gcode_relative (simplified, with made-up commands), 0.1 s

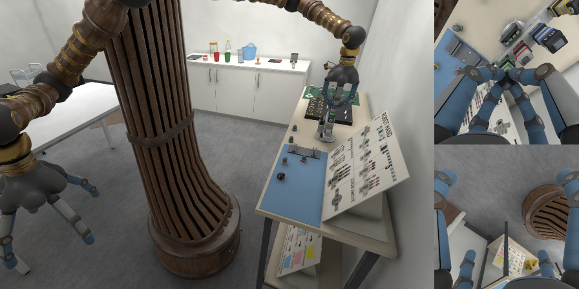R 50 -639 981, 0 0 -100, 0 100 0, 195, tips 0 -110 179, 109 0 179, 0 109 179, -109 0 179. L 644 325 998, 0 -1 -100, 1 100 -1, 17, tips 0 19 178, 17 0 178, -1 -18 178, -18 0 178. Base. Camera 581 -784 1448, -37 74 -56, 90 43 -3

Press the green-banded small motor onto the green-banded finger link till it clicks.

T2 G91 G1 X0.2 Y-0.4 Z-0.1 A0.0 B0.0 C0.0 S20.0
T2 M100 (thumb) 0.0 4.3 1.4
T2 M100 (index) 5.7 0.0 2.3
T2 M100 (middle) 0.0 -6.1 2.3
T2 M100 (ring) -6.1 0.0 2.3
